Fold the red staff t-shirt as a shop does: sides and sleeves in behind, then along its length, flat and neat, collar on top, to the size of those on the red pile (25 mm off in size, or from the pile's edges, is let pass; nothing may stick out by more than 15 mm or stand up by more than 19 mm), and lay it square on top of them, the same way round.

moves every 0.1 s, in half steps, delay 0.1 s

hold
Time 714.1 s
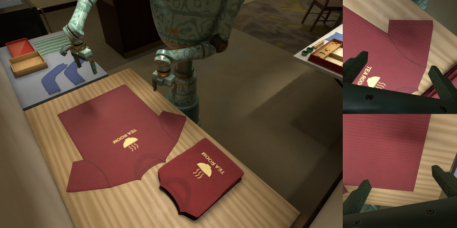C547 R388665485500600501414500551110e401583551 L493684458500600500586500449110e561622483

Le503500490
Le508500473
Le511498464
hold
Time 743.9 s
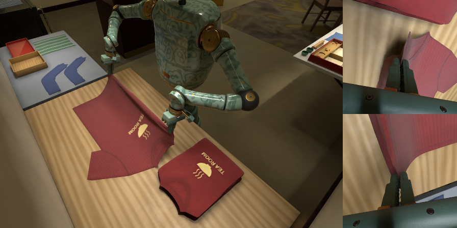C547 R404704530480597484425475439005e417632609 L503703405481597484425475439003e587645406

R531534528494500507500 L534532527494500507500
R533532529496500507500 L534532527494500507500
R531532528496500507500 L534532527494500507500
R532534526494500507500 L534532527494500507500
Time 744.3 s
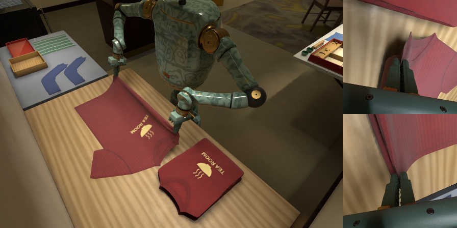C547 R410710535476595480427469440005e419630612 L509709410477595480426469440003e592643408

R531534528494500507500 L534532527494500507500
R531534528496500507500 L532532526494500507500
R530534526495500509500 L532534524494500507500
R530536526494500507500 L532536524494500507500
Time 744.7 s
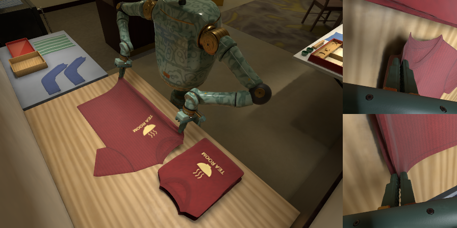C547 R417717540472593476428463441005e422630615 L516716416472593476428463442003e597642411

R530536526494500507500 L531536524493500508500
R530538526496500507500 L531536524495498509500
R530538526495500509500 L531534524496498507500
R530534526493500508500 L532532526494500507500
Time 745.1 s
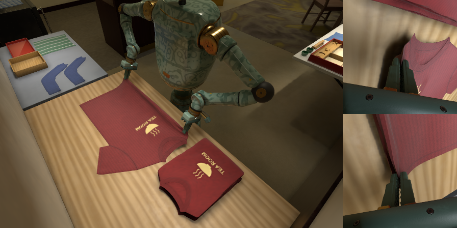C547 R423725545467590472430457443005e424633617 L522724421467590472430457443003e601642414

R530528526494500507500 L532530526494500507500
R528524525496500505500 L531524524494500505500
R523520521 L525518520497500503500
R520516518499500502500 L521514514497500503500
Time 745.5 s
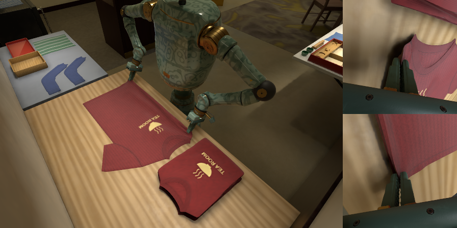C547 R429732551463587468432451445005e427636618 L528731427463588469432452445003e605644418

R513510512499500502500 L514510510
R508504509499500502500 L508506507
hold
hold
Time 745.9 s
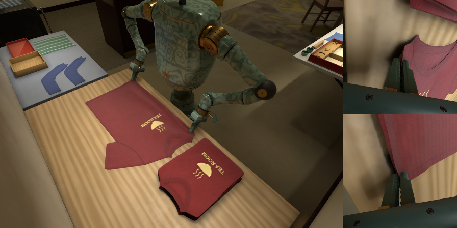C547 R433734553462587468433450445005e429638619 L532733429462587468432450446003e606644420

R500500500
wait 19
R501500498 L499498502
R503500497 L499498504
R506500495 L496500505
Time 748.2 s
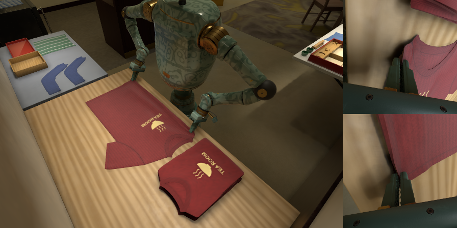C547 R433734553462587468433450445005e429638619 L532733430462587468432450446003e606644420

R506500495
L498500501
hold
hold
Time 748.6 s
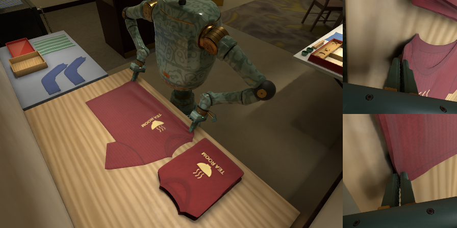C547 R434734553462587468433450445005e429639618 L531733430462587468432450446003e606645421

hold
R500500500500500500519 L502500501500500500521
hold
hold
hold
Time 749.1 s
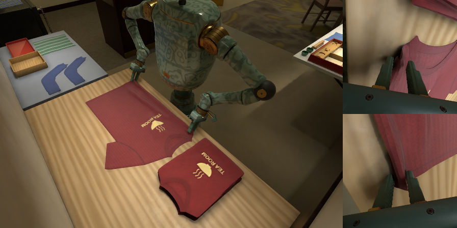C547 R433734553462587468433450445024e429639618 L531733430462587468432450446024e606645421

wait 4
R503496503 L501496502
R507492506 L507492506
R514484510 L514484510
R519476514 L518476516
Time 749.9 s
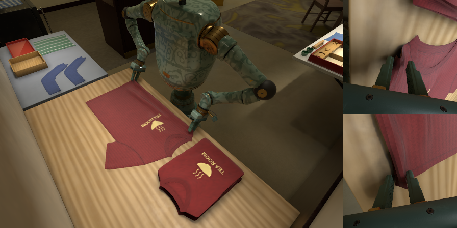C547 R434733553462587468433450445024e429638619 L532732431462587468432450446024e606645421

R520470516 L518470516
R515468513501500498500 L513466512502500499500
R508466507504500495500 L508466507504500495500
R507464504507500492500 L505464504507500492500
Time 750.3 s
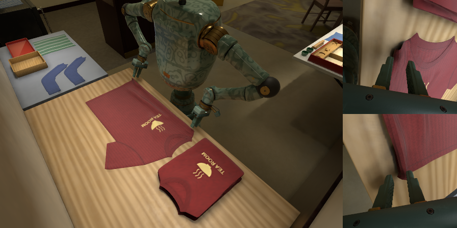C547 R438727556463587468433451445024e429633620 L535726434463587469432451445024e608640419

R505462504509500490500 L503466503507500492500
R503466503507500492500 L504478501506498493500
R501480502504500495500 L502492501
R500492500 L500498500500500500500
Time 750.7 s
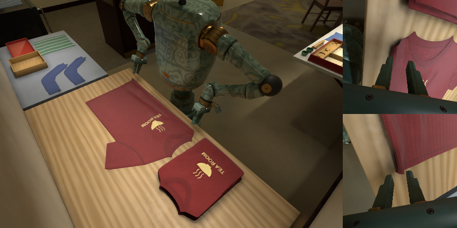C547 R439720557468591473430458442024e427626621 L536720435468591473430458443024e607634415

hold
R500500500
hold
R498500499501500498521 L497498497500500500521
R495498496 L488496490502500499500
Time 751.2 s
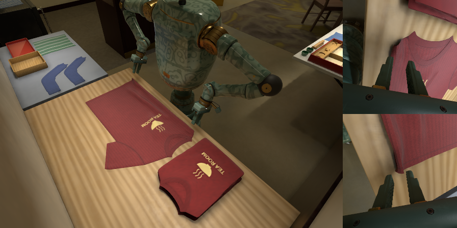C547 R439719557469591473429459442024e426625621 L536720435467590472430457443024e607634415

R493498496 L487496488503500497500
hold
R498500499
hold
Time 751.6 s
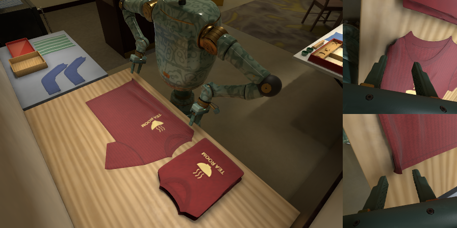C547 R438719556469591474429460442045e426625621 L534719433469591474429459442045e606634414

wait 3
L500500500
L498500499
R493500494502500499500 L493498496
R486500485 L486496490501500498500
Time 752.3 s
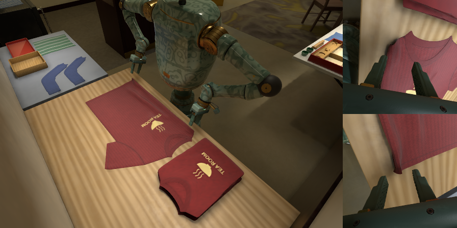C547 R438719556470592474429460442045e426625621 L534719433469591474429459442045e606634414

R470502474503500497500 L471500479504500495500
R456504464506500493500 L456504466506500493500
R445506453507500492500 L446508457507500492500
R439506446507500492500 L439508451507500492500
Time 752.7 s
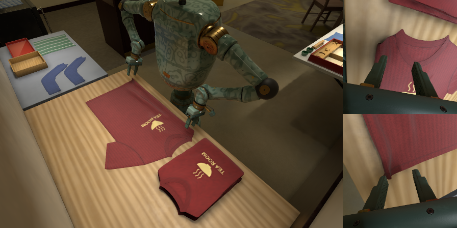C547 R431720550473593477428464441045e425627619 L527720427472593477428464441045e604638414

R435506443507500492500 L436508450507500492500
R435506443507502492500 L438508450507500492500
R437508446507502492500 L438508450507498490500
R437508446507500492500 L438508448509498490500
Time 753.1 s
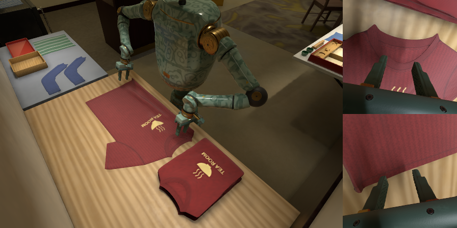C547 R417722538478596482426472439045e422636613 L514722416478596481426472439045e596648413

R435508445509500490500 L438510448509500490500
R436508448510500488500 L438510448510500488500
R436508448510500486500 L438510450510500488500
R438510448510500486500 L438510450510500488500
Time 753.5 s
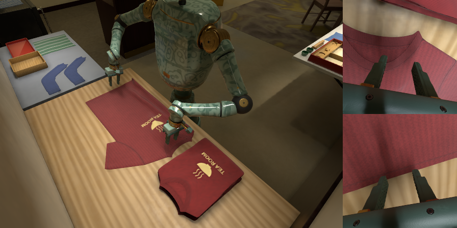C547 R403724526486598489424482437045e418645602 L500724405487599489424483437045e582657411

R438510448510500488500 L439512451508500488500
R438510448510500488500 L439510451508500488500
R443508454510500488500 L445508454507500490500
R451508461509500490500 L453508461507500492500
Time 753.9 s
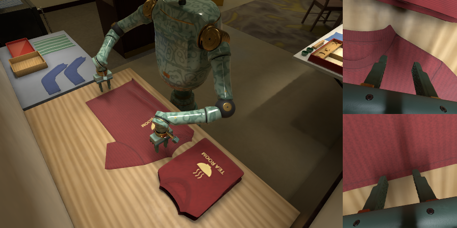C547 R390727515496600496423495436045e413652586 L487726395496600496423494437045e564662410

R466506473506502495500 L469506472504500493500
R480502484502502499500 L482502484503500497500
R492500493 L492500493
R498500499500500500500
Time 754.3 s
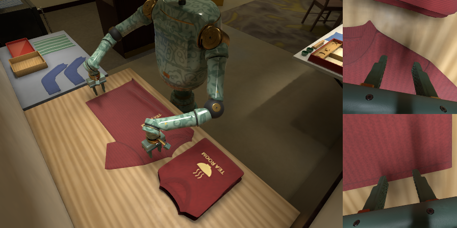C547 R384728509500600500423500436045e411654574 L481727390500600500423500437045e551663409

hold
hold
hold
R500504500 L502504501
R498508499 L502508501
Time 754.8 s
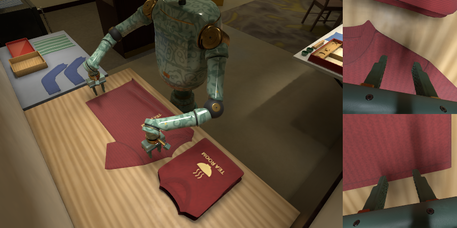C547 R384728509500600500423500436045e411654573 L481727389500600500423500436045e551663409

R498512499 L500510500
R496512499 L500510500498498499500
R496510499 L500510500
R499508498 L500510500
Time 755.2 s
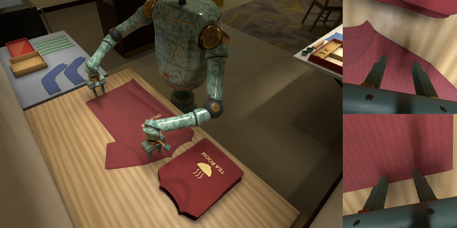C547 R383731509500600500423500436045e412655572 L481729389500600499423500436045e550663410

R499510498 L502510501
R498512499 L502510501
R498510499 L500512500
R498510499499498502500 L500512500
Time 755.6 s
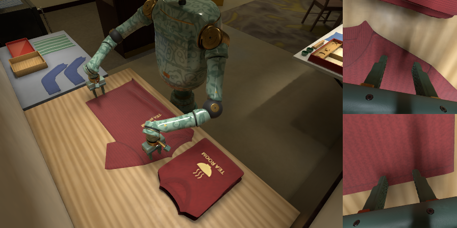C547 R382733509500600500423500436045e412656571 L481732389500600499423499436045e550664411

R498510499 L500510500
R498510499 L500510500
R498510499 L500510500
R499508498 L500508500
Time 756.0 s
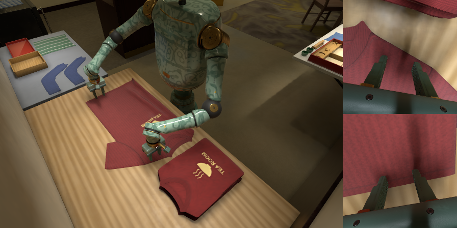C547 R382735508500600500423500436045e413657570 L481734389500600499423500436045e549665411

R499504498
L502500501
hold
hold
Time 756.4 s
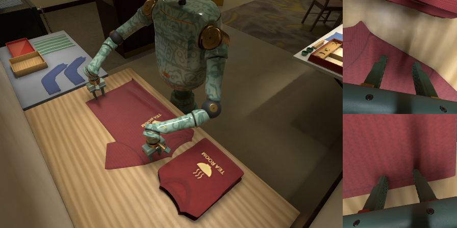C547 R382736508500600500423500436045e413657569 L481735389500600499423500436045e549665412

R501500502 L500500500
R501502502 L500502500
R500504500 L500504500
R500506500 L500506500
L502506501
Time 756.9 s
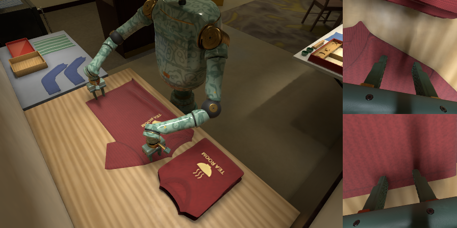C547 R382737508499600500423500436045e413658569 L481736389500600499423499436045e549665412

R502504501 L502504501
R502506501 L502506501
R502506501
R502506501 L500504500501500498500
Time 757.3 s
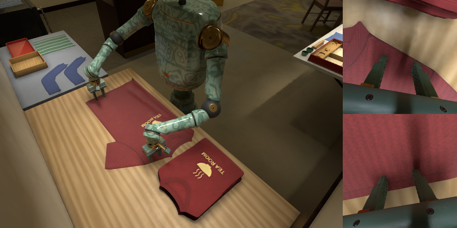C547 R382738508499600500423499436045e413658568 L481736389500600499423499436045e549665412

hold
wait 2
L502506501
hold
hold
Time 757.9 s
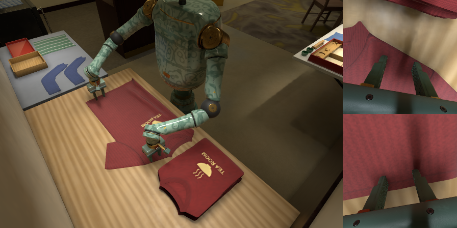C547 R382738508499600500423500436045e413658568 L481736389500600500423500436045e548665412

R502504501500500500497 L502504501500500500497
hold
R500506500500500500497 L499506502500500500497
hold
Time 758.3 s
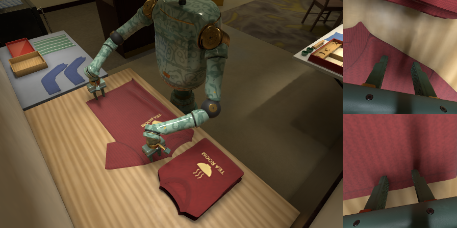C547 R382738508499600500423500436040e413658568 L481736389500600500423500436040e548665412

R500504500500500500497 L500504500500500500497
hold
R500504500500500500497 L502506501500500500497
hold
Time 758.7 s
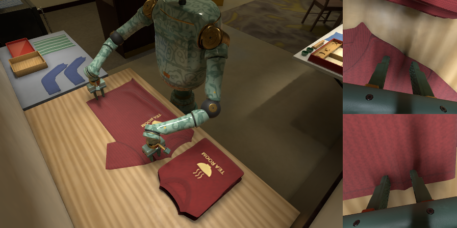C547 R382738508500600500423500436034e413658568 L481736389500600500423500436034e548665412

R500504500500500500497 L502504501500500500497
hold
R500506500500500500497 L500506500501500498497
hold
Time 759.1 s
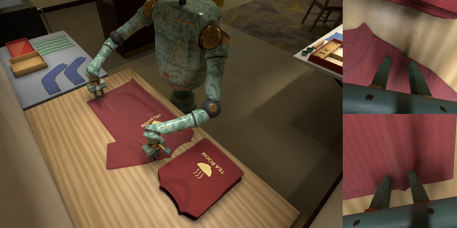C547 R382738508500600500423500436029e413658568 L481736389500600500423500436029e548665412

R500504500500500500497 L500506500500500500497
hold
R500504500500500500497 L502504501498500499497
hold
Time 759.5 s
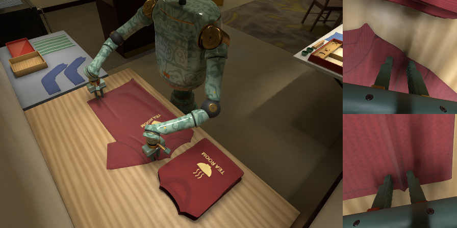C547 R382738508500600500423500436023e413658568 L481736389500600500423500436023e548665412

R502506501500500500497 L502506501500500500497
hold
R501504502500500500497 L502506501500500500497
hold
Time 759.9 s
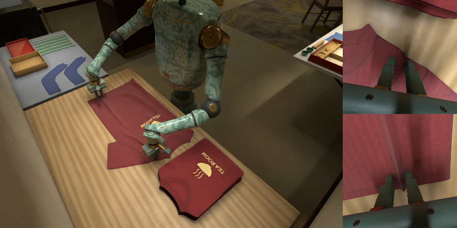C547 R382738508500600500423500436018e413658568 L481736389500600500423500436018e548665412

R500506500500500500497 L500504500501500498497
hold
R500504500500500500497 L500506500500500500497
hold
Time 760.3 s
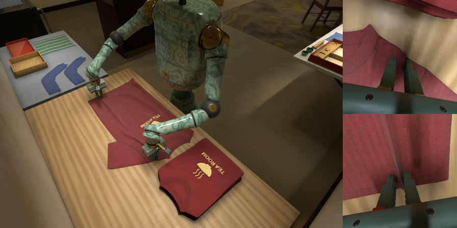C547 R382738508500600500423500436013e413658568 L481736389500600500423500436013e548665412

R500506500500500500497 L502504501500500500497
hold
R500504500500500500497 L500506500500500500497
hold
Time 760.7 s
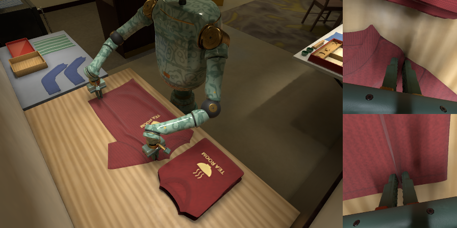C547 R382738508499600500423500436006e413658568 L481736389500600500423500436005e548665412

R501506502 L502506501500500500497
hold
L502504501
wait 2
L502506501499500498508
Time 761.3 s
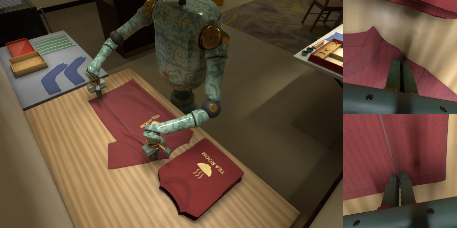C547 R382738508499600500423499436006e413658568 L481736389500600500423500436003e548665412

hold
hold
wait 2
R501502502 L501502502
R503496505 L505496504
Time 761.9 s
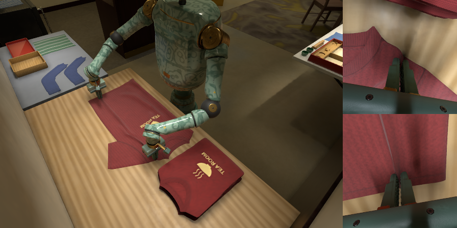C547 R382738508499600500423499436006e413658568 L481736389500600499423500436004e548665412

R506486508502500499500 L509488505
R509476511 L513476506502500499500
R511466514501500498500 L516466509
R513460519501500496500 L518460510502500499500
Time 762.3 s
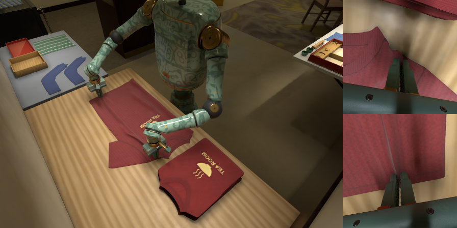C547 R383735509500600501423500436006e413657571 L483734390501600500423501436004e550665411

R515456519503500497500 L521456513503500497500
R519456520503500497500 L523456513
R521456521503500497500 L525456516503500497500
R523458521503500497500 L523458519503500497500
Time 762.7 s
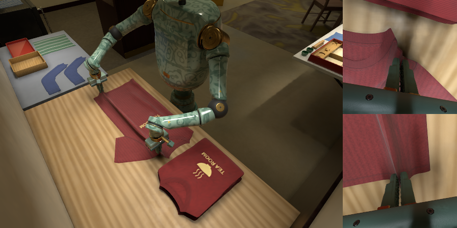C547 R386726513502600502423503436006e411653577 L487725393502600501423502436004e556661408

R525460520503500497500 L525458520504500495500
R527460521504500495500 L527460521506500495500
R527460522504500495500 L529462523506500495500
R528462525504500495500 L531464524504500495500
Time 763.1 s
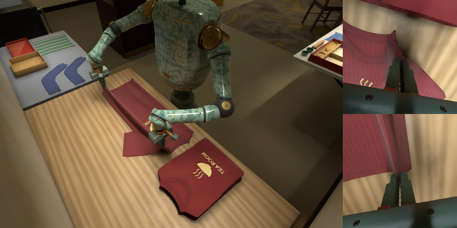C547 R391718518504600504423506436006e410648583 L492716397504600504424506436004e561657405

R530464526504500495500 L531462524504500495500
R531462524504500495500 L531462524504500495500
R531462524504500495500 L532464524504500495500
R530462526506500495500 L530464526506500495500
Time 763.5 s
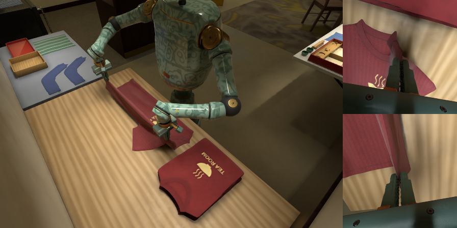C547 R397710523507600506424510436006e410643589 L498708402507600506424509436004e567652403

R530464526504500495500 L530462526506500495500
R529464523504500495500 L531462524504500495500
R529462523504500495500 L531462524504500493500
R530462526504500495500 L531462524
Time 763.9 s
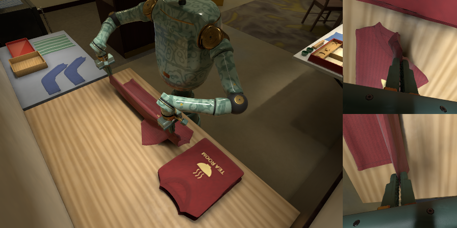C547 R403702528510599509424514436006e410637594 L504700407510599509424513436004e572646401

R530464526504500495500 L531464524504500495500
R531464524506500495500 L531464524504500495500
R529464523506500495500 L531464524506498495500
R529462523504500495500 L529462523506500495500
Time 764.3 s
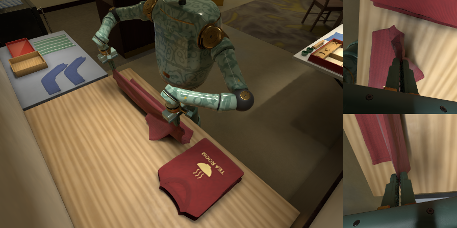C547 R410694533513598512425518437006e410632598 L510693412513599511424517437004e575640399

R530462526504500495500 L529462523504500495500
R530462526504500495500 L531462524504500495500
R529462523504500495500 L531462524504500495500
R529462523504500495500 L529462523504500495500
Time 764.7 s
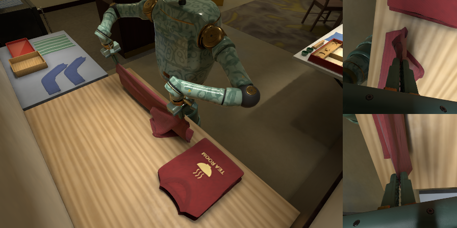C547 R416686538517598514425522437006e411627603 L517685418516598514425521437004e579634398

R529464523506500495500 L529464523504500493500
R527466522504500495500 L527464522506500495500
R522470519504500495500 L522470517504500495500
R519476514 L519476514
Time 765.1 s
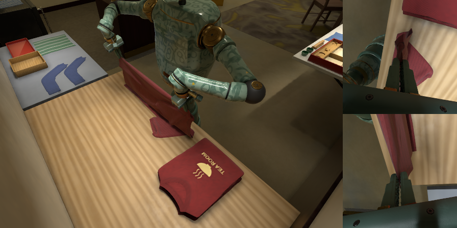C547 R421678543520597517426526438006e413622606 L522677422519597516426525438004e583628398

R512484510502500499500 L512484510503500497500
R507490506 L507490504
R503496503
R502498501501500498500 L502498501
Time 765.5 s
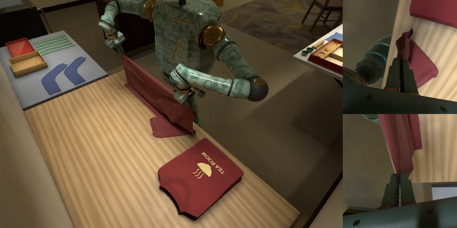C547 R424674545521596518426527438006e414620608 L525673425521596518426528438004e584626398

hold
hold
hold
hold
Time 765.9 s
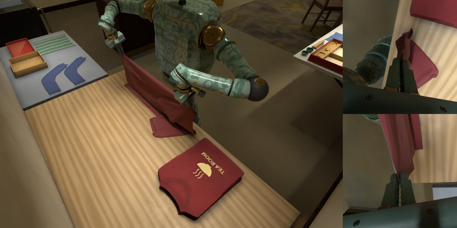C547 R424674545522596518426528439006e414620608 L525673425521596518426528438004e584626398

hold
hold
hold
hold
R505500506 L503498503
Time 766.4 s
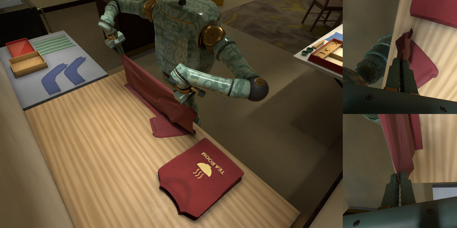C547 R424674545522596518426528438006e414621608 L525673425521596518426528438004e584626398

R508500509502500499500 L508498507501500498500
R513498512503500497500 L516498511503500497500
R518498516504500495500 L519498514504500495500
R520500518506500495500 L520498516504500493500
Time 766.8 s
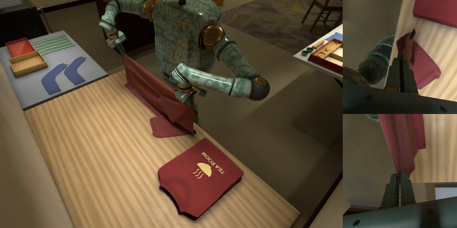C547 R426674547523595519427530439006e414620609 L527673426523595519427530439004e585625399

R520500518506500493500 L518498516506500493500
R513500512507500492500 L514498510507500492500
R505502506506500493500 L507500504506500493500
R492508493 L493508494504500495500
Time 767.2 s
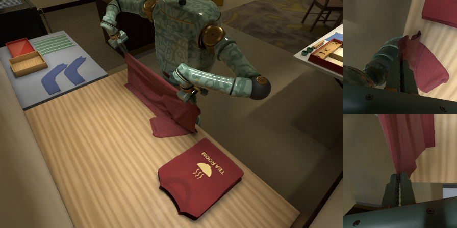C547 R429674550528593523428536440006e415619610 L530673429528593523429536440004e586624399

R481516486 L482516484
R471522477 L472524475
R466528473 L467530471
R466528473 L466530473
